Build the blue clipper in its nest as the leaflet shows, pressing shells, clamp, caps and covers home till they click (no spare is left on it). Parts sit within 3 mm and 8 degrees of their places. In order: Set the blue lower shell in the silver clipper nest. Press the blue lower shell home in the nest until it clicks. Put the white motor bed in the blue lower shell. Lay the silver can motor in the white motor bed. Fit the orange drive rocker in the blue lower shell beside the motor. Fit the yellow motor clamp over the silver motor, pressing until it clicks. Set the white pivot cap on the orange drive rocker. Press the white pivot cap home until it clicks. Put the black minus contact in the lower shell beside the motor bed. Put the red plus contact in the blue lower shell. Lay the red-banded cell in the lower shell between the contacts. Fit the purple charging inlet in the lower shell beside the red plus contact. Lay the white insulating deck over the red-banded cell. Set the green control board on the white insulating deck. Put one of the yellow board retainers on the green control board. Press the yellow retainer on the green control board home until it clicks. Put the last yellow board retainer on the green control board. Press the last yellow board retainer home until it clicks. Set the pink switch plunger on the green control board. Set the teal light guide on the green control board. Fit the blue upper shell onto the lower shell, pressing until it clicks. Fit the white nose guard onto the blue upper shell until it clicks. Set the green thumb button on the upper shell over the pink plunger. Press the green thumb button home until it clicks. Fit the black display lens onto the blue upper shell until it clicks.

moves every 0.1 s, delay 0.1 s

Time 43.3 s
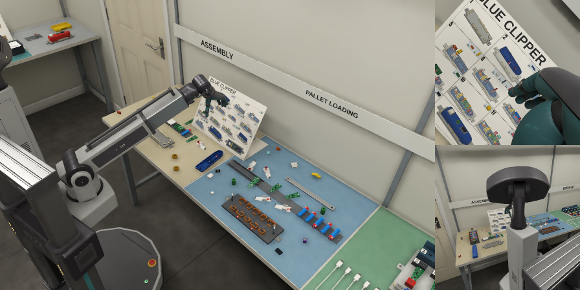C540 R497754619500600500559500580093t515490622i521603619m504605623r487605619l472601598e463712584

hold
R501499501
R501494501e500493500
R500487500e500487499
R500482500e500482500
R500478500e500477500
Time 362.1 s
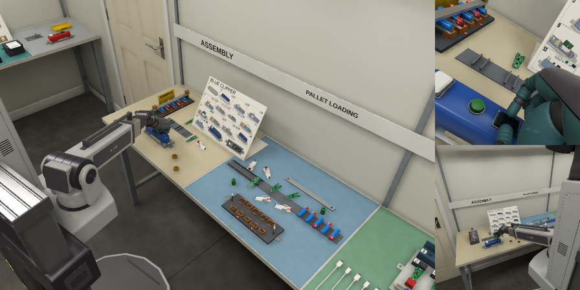C540 R424798629486597518573499568000t518534603i520561602m507533571r492528565l483531557e406745577

R501501501
R501500501499500501500
hold
hold
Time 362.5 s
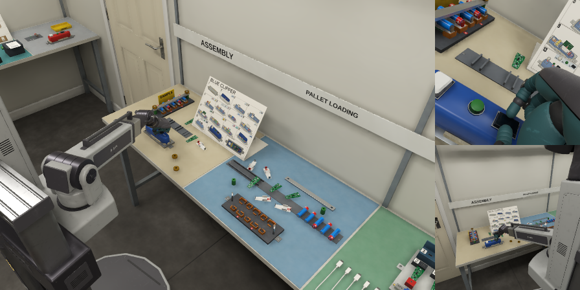C540 R424798629485597517573499568000t518534604i519560604m507533571r492529565l483531557e406744577

hold
hold
R501500500
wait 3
Rt501516490i502486490m500500499
Rt500506497i500495497
Rt500499500i500501500m500500501r499500500
Rm500500501r499500500
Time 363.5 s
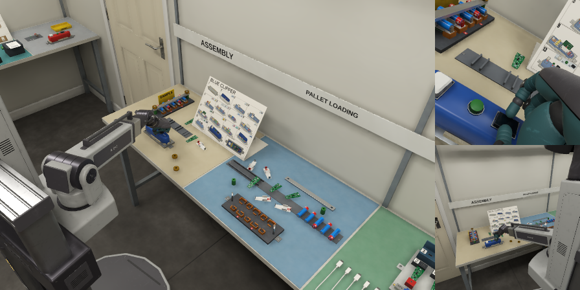C540 R424798629485597517573499568000t518534605i519560604m507533570r492529565l483531557e406744576

Rt500498500i500501500r501500500
Rt500498500i500502501r501500500
Rt500496500i499504501
Rt500495500i499507501m500501505r499500503l500500503
Ri499505501m500502510l500500504
Rm500502511r499502509l500501509
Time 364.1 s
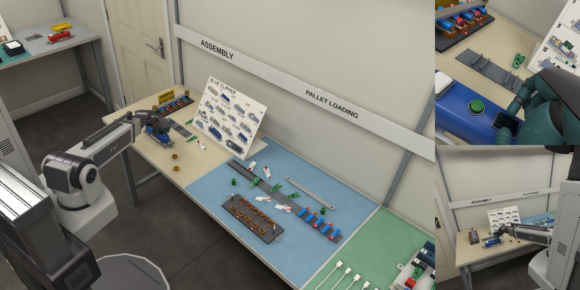C540 R424798629485597517573499568005t518529605i519566605m507533574r492528566l483531558e406744577

Ri499500500m500502509l500500505
Rm500502506r500501505l500500506
Rr500501503l500500505
Rm499501503r500501503l500501502
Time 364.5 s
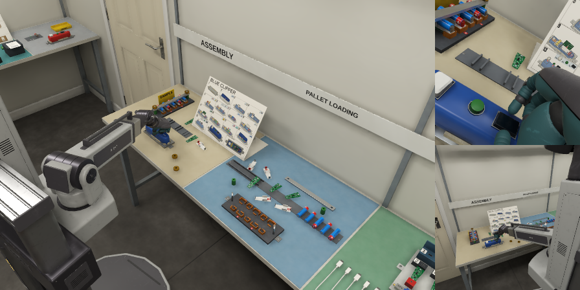C540 R424798629485597517573499568008t518528605i518567605m507536585r492530574l482531566e406744577

Rl500501502
Rr499501502l500501502
R501499500t499500499l500501503
R500497500t499499499i500502500
R500494500t499495500i499505500
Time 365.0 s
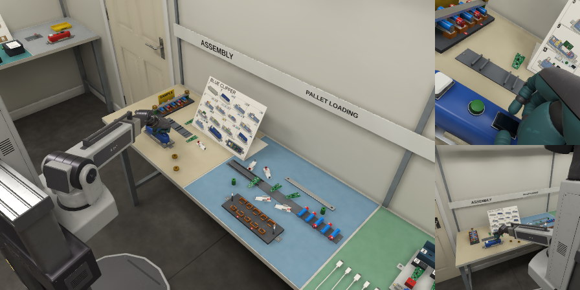C540 R424797629485597517573499568009t517528604i518568605m506536587r491532578l482532570e406744576

R501490500t499492502i499508500
R501486500t499490503i499510500
R501483500t498489505i498511505
R500480500t498489509i498511510
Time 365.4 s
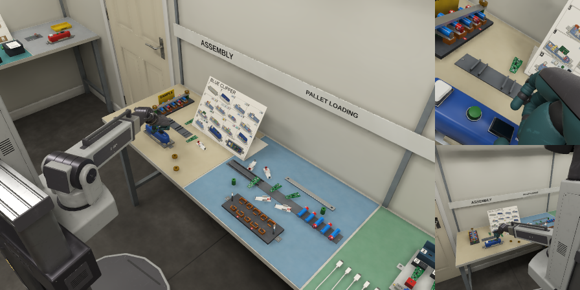C540 R424792629485597517573499568025t516517607i516578607m506536587r491532579l482532570e405739576

R501478500t499489512i499511514
R501476500t500491512i500506512
R502475500t502494507
R501476500t501497503i500502502
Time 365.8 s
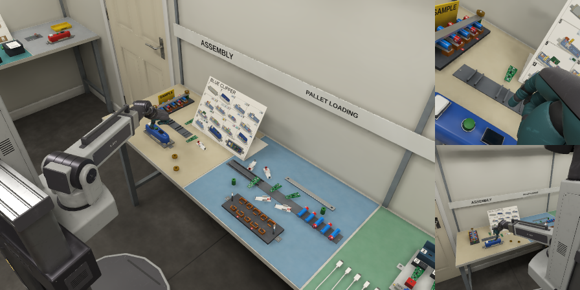C540 R424782629485598517573499568043t515505621i515589622m506536587r491532579l482532570e405731576

R501479500t500499501i500501500
R501483500t499500500
R502485500
R502488501
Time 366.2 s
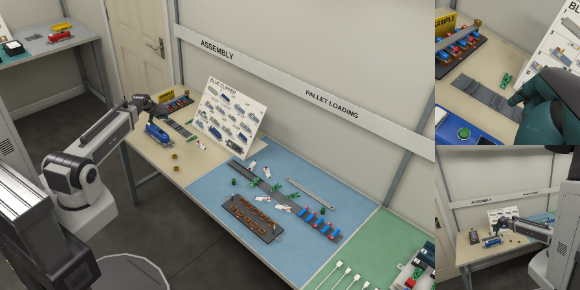C540 R424774629485597517573499568044t515505621i515590622m506536587r491532579l482532570e405725576

R501491501
R501495500
R501497500
hold
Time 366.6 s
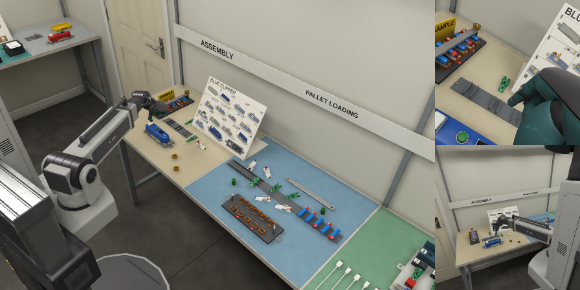C540 R424771629485597517573499568044t515505621i515590622m506536587r491532579l482532570e405722576

hold
hold
hold
hold
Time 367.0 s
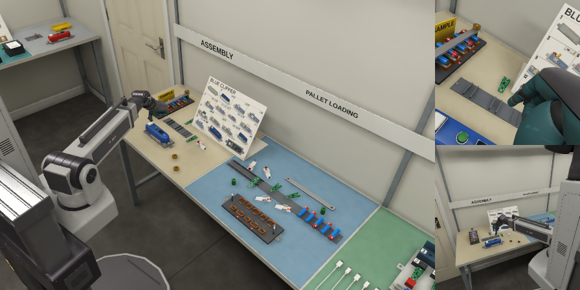C540 R424771629485597517573499568044t515505621i515590622m506536587r491532579l482532570e405722576

hold
hold
hold
hold
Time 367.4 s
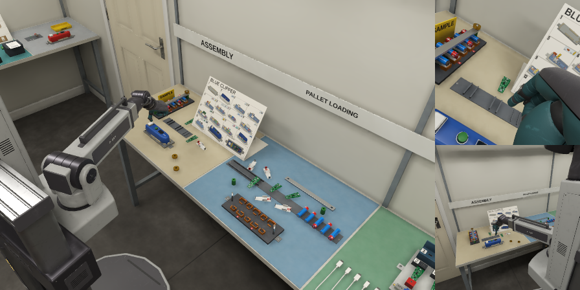C540 R424771629485597517573499568044t515505621i515590622m506536587r491532579l482532570e405722576

done
